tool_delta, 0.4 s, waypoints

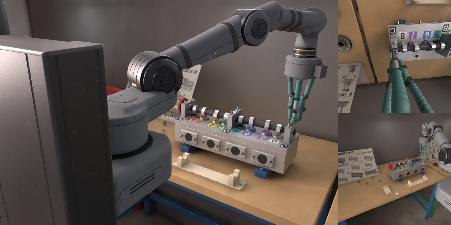R 414 351 921, -1 100 -1, -100 -1 -6, 14. Base. Camera 1359, 0 34 94, 100 0 0

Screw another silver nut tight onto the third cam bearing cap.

R500500497500500500513 B500500500
